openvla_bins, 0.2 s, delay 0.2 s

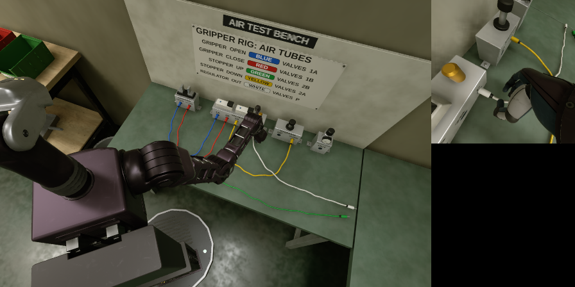R 193 -47 1143, -26 3 97, 83 51 21, 9, tips 14 24 91, 15 55 91, 6 36 62, -9 34 55, -18 33 50. Base. Camera 1046, 1 -46 -89

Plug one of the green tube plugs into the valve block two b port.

113 141 118 141 114 103 29 128 128 128 128 127 128 128 128 128 128 128 128 128 128 128 128 128 128
